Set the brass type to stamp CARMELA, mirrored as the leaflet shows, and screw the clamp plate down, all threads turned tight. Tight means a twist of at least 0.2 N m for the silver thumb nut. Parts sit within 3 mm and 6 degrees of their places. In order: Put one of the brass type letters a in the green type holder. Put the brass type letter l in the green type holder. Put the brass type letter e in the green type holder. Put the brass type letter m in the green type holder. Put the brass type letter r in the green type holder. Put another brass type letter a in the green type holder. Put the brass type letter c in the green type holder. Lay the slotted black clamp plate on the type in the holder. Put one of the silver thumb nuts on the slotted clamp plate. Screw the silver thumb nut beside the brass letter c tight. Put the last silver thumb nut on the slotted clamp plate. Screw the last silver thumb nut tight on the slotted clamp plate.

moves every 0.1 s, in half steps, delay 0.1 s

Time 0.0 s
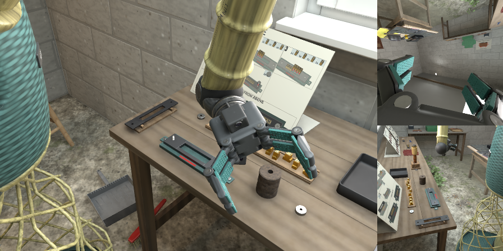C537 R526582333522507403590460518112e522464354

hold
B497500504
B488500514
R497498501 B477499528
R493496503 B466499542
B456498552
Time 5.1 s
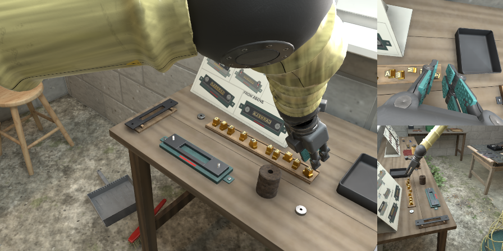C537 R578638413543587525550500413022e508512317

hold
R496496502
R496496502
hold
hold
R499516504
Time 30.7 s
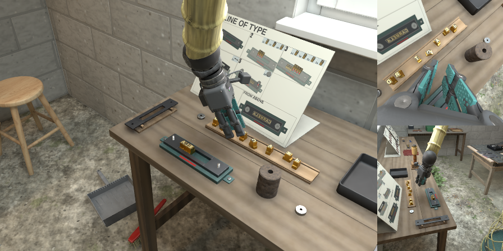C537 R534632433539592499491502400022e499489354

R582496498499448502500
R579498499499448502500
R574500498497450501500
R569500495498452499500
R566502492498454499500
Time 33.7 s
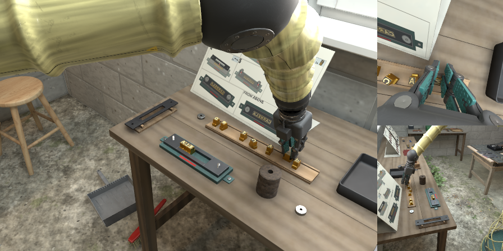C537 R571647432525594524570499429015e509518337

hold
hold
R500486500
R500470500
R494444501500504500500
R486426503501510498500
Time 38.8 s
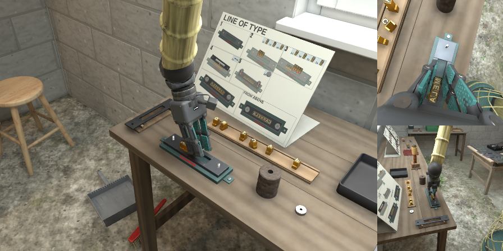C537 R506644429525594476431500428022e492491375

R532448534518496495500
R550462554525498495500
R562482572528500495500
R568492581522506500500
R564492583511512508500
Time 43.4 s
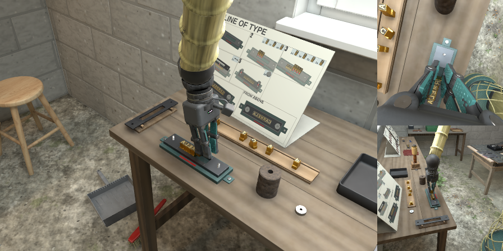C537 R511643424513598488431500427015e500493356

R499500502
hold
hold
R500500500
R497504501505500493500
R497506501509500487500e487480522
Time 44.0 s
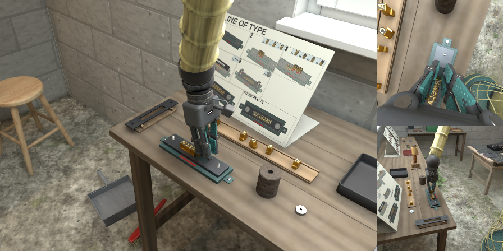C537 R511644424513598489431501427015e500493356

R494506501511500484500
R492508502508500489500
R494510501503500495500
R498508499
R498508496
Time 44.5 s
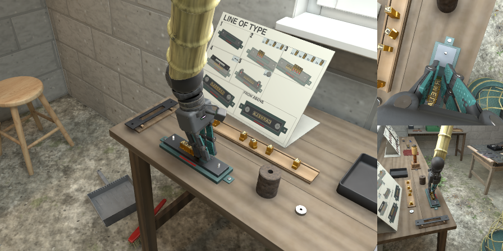C537 R510645425523597496432513428015e497490361

R498510496495500504500
R500514500489500509500
R501516503486500510500
R500510507489500509500
R497508508493500507500
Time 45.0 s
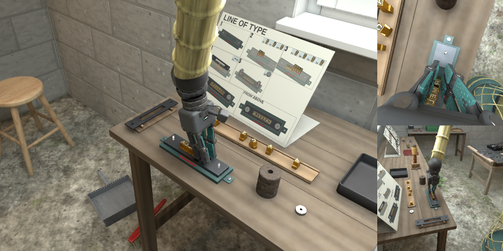C537 R510648425516598488431502427015e498494362

R494508508
R494508505
hold
hold
R497504501500500500510
R498498499500500500507
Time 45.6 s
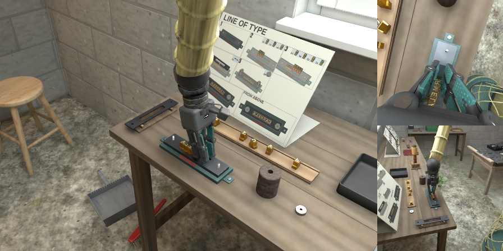C537 R509648426514598487431500427015e498495363

R500486500
R504468501e493476493
R518450503502496494500
R539438507505492486500
R567452512506488480500
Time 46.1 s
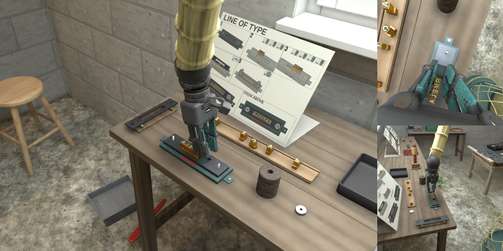C537 R512640427518598489433503426022e496487360

R592476515504486476500
R605486517500486476500
R606484515493488475500
R606486513484492477500
R602490515479498481500
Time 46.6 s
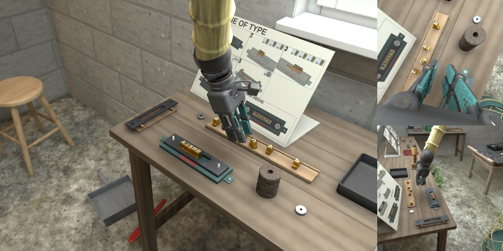C537 R536633430537593492443516419022e495486363

R597496514469504486500
R584502512465508490500
R552522509475508495500
R521538505486506495500
R506530502
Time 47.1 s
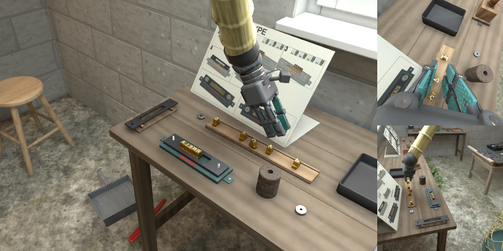C537 R559635434546583468442501419022e493501382

R500516500498500499500
hold
hold
hold
R498516499500502500500
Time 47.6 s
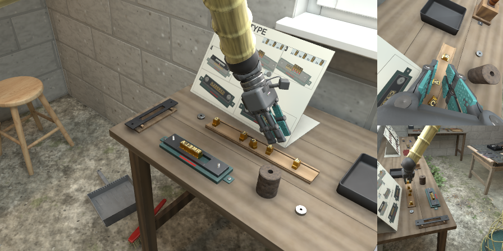C537 R560639434546582466441500419022e493503383

R496532495500506500500
R496536495
R498526499
R499516502
R497510501
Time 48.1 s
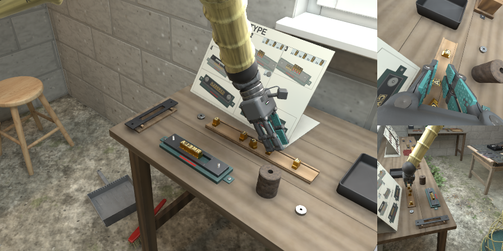C537 R559646434545582465439500421022e494509385

R499506502
hold
hold
R498498499500500500478
hold
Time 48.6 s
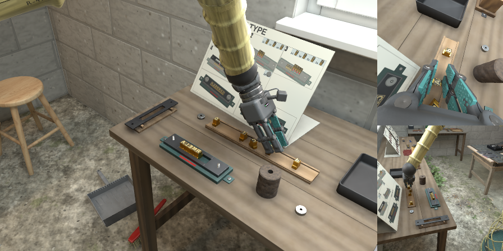C537 R559647434545582465439500421022e494510385

hold
hold
hold
hold
R499484502
R497468501
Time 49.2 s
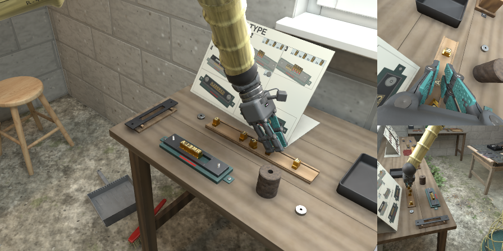C537 R559647434545582465439500421015e494510385

R490444498504498498500e493446483
R476430493509494497500e491422472
R445444488517490497500
R413472481522490496500
R393488479517496497500
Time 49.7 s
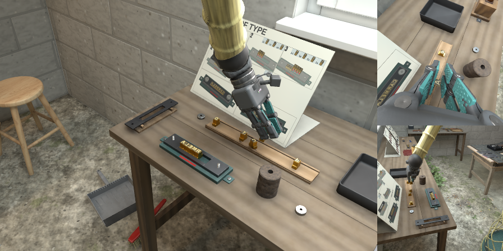C537 R548633431550584479445512417015e491489377

R384492478506504502500
R381496478492514504500
R387502480484520506500
R402522483479520505500
R424538486478520507500
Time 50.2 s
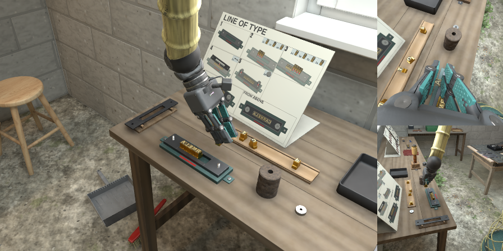C537 R518634424545583468436506424015e484482383

R457540495
R487530501496504502500
R498518499
R500510500
hold
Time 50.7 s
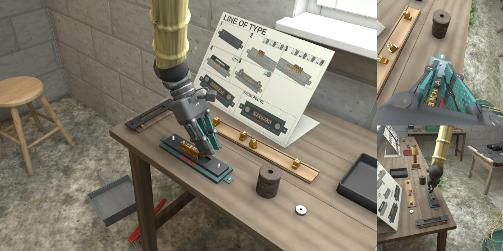C537 R512641423542582461432500427015e484488389

hold
hold
hold
R497502501502500497500
R496506499508500491500e487494515
R493508500512500486500
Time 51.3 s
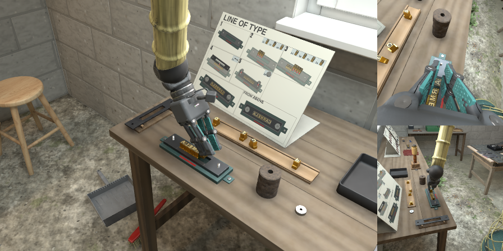C537 R512642423543582462431503427015e483488390

R492506502512500489500
R494508501
R498508499
R497506498
R496504499
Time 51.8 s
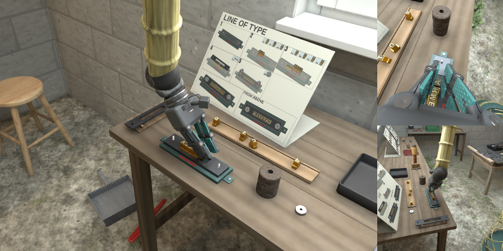C537 R511644423548582468432512428015e482488392

R499504502495500504500
R502506504489500509500
R501508506490500510500
R500508507492500509500
R497504508494500505500
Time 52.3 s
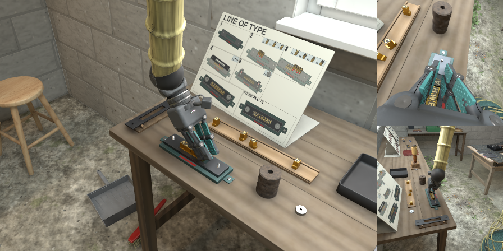C537 R511646424543582463431503427015e483492393

R494502508
R495502504
R495502504
hold
hold
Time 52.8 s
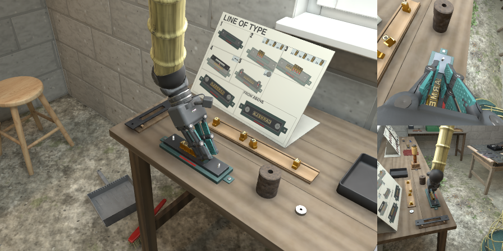C537 R511646425542582460431500427015e483492393

R497500501500500500510
R498498499500500500507
R500486500
R503472499500498500500
R512456504504488498500
R526448508508476496500
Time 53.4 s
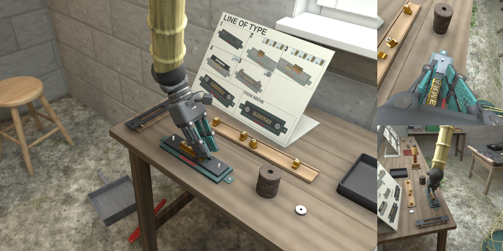C537 R511642425543582461433500426022e482487391

R539462515510464492500
R548484519510456490500
R553492522507452490500
R552492524504452491500
R555490526502450487500
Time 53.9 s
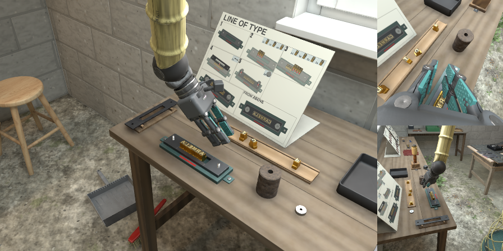C537 R522635429558580484461510408022e481481387

R558490528499450484500
R559492531496450485500
R560494532493450483500
R565494536490452479500
R564496537489454478500
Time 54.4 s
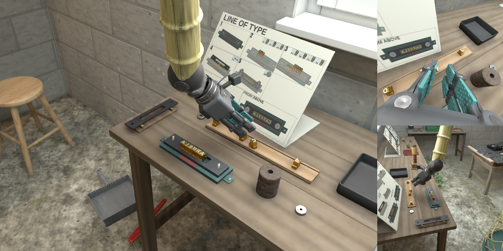C537 R540633438569571515513508401022e484483384

R544516528491466484500
R524532514497482491500
R509530504499492494500
R502514501
R499504502
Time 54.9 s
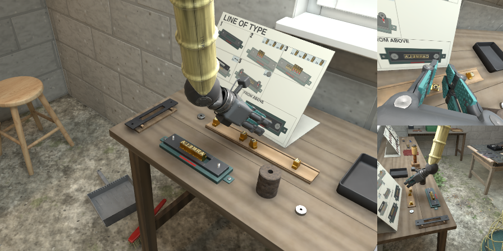C537 R549637443572564526534500406022e487490385

hold
hold
hold
hold
R499514497500494500500
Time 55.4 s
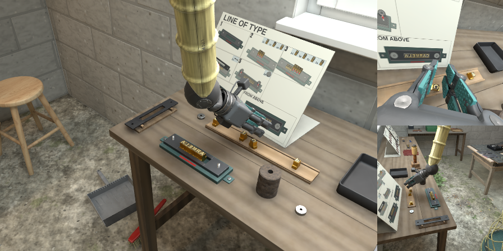C537 R549638443572564526534500406022e488491385

R501528496500488500500
R502532494
R499528497
R497518501
R497510501
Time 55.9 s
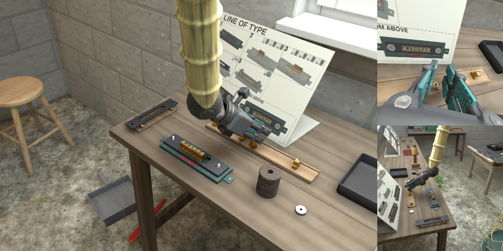C537 R549645443570564530539500408022e491497383

hold
hold
R500500500500500500478
hold
hold
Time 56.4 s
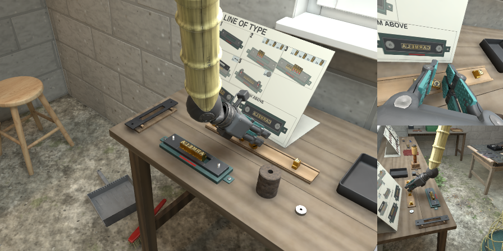C537 R549646443571564530539500408022e491498383

hold
hold
hold
R500486500
R498470499
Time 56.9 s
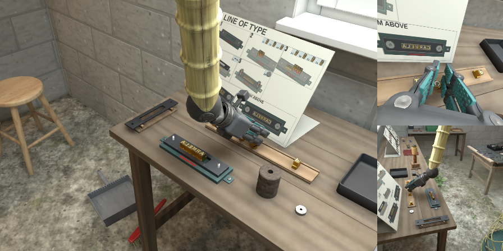C537 R549645443571564530539500408015e491497383

R491448496502506501500
R481436489503514502500e481442489
R461452475508530506500
R444480461511546508500
R441494459510554507500
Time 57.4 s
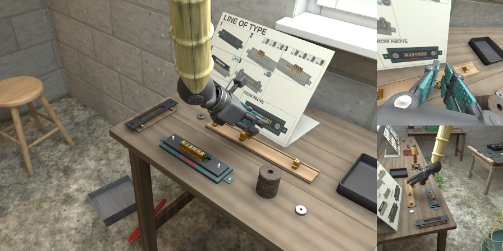C537 R543633438573565522523506403015e488487381

R441496462507554507500
R444496466504554505500
R445498467501554503500e482500533
R448500469496552502500
R451500476493550503500
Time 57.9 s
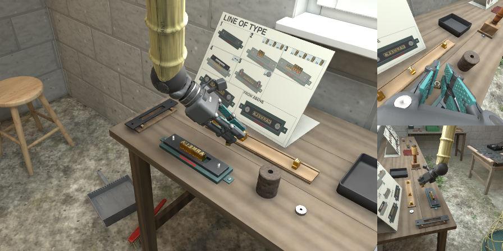C537 R527633427571568484469511405015e481483389

R452498479489550502500
R452500481486548500500
R458516483486544500500
R466534489487536501500
R480536494492522502500
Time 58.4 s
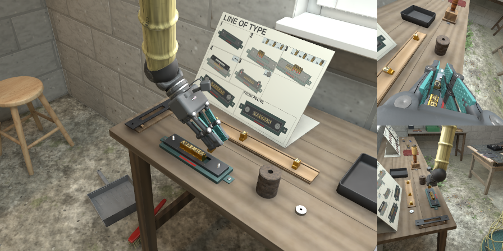C537 R515636421557565450433501425015e479491399

R494524498
R498514499
R498508499
hold
R499502502
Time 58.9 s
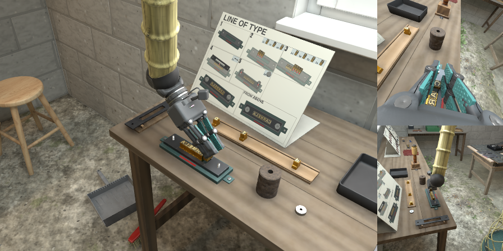C537 R514640421555565447431500427015e479495400

hold
hold
R500498500501500498500
R497502501505500493500
R492506502510502490500
R490506500514502488500
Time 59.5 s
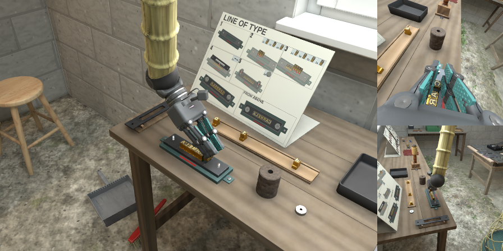C537 R514641421557564449431504428015e478495402

R490506500511500491500
R492506502506500495500
R495508504
R494506501
R496504499498500503500
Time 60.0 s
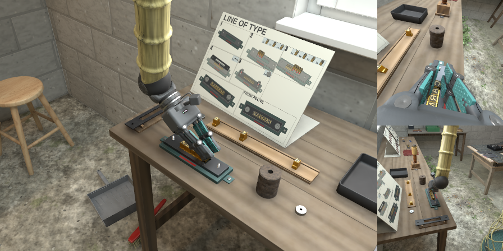C537 R512643422561564453431513429015e477496403

R499504502494500505500
R501506503490500510500
R501508506490500510500
R499510504492500509500
R499508504495500507500
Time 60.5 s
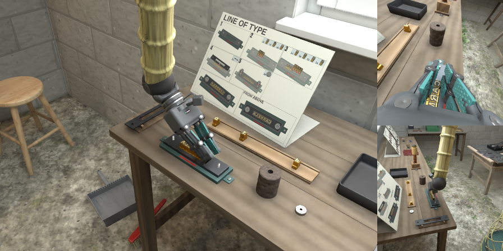C537 R512645422557564449430504428015e478498403

R498506503498500503500
hold
hold
R499502502500500500510
R498498499500500500507
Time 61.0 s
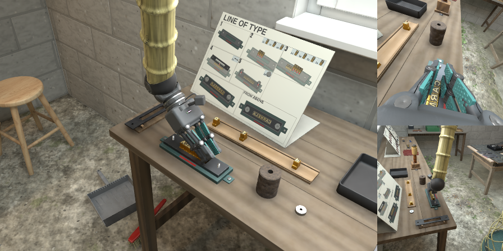C537 R513645422556564447430501428015e479500404

R500484500
R499468502503500499500
R493452510514504500500
R486444520527506499536
R479458534542510500500
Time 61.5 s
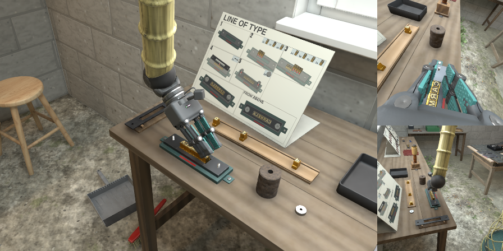C537 R512637424555568451429506430022e479489398

R473484542552512499500
R470496547557514498500
R469500549556516500500
R466498549555520502500
R466496552555524504500
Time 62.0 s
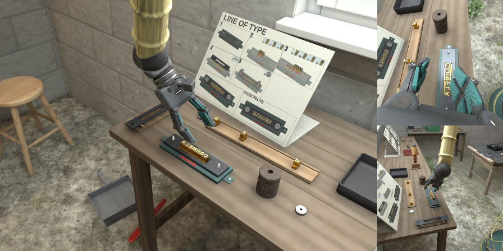C537 R504634436551584482421537451058e483482385

R465496554554526506500
R464496555553526508500
R462496559552528509500
R462496559549530510500
R462496559549530510500
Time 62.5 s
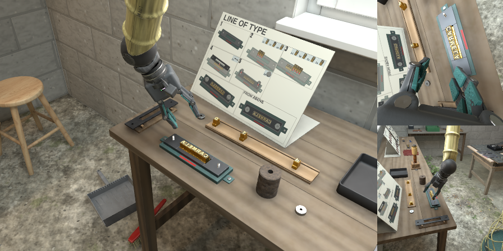C537 R493632451544589513411545495058e491487374

R461498560549532510500
R459498559548532511500
R461498560548534511500
R459498562551534511500
R457500562549534510500
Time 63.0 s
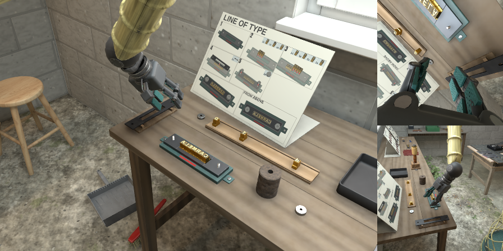C537 R482631468543582538413528540058e500504369

R455504561548534509500
R454512558546532508500
R467530540534522504500
R482544522519514501500
R494536508508506498500
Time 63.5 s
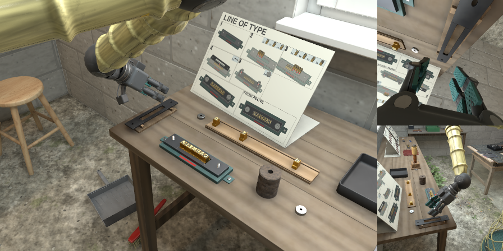C537 R472634481550569552426502567058e501522373

R497518501
R498506499
hold
hold
hold
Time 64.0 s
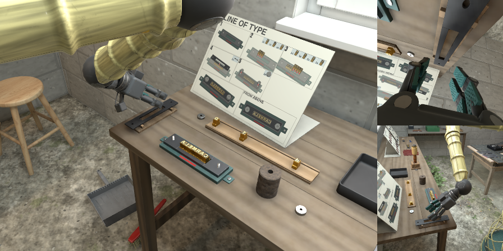C537 R471639482551567553428500569058e501528376

hold
R496522495
R494544491500498500500
R496542495
R500524500502498501492
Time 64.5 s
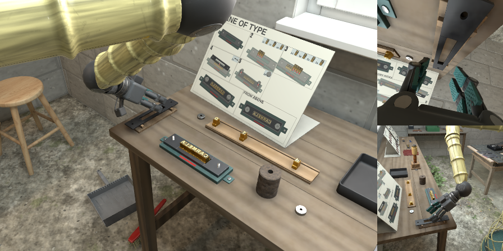C537 R470644481551567554427500569058e501532376

R498512499
R498506499500500500500
R500504500
R500502500
R498500499500500500460
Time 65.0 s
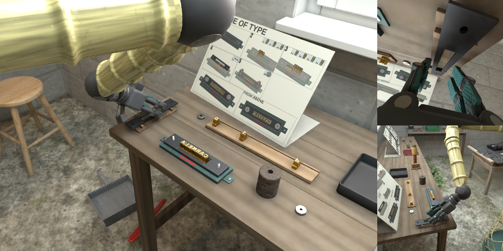C537 R471648481550567554427500568050e501535376

R498500499500500500460
R500500500500500500461
hold
hold
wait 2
R500486500
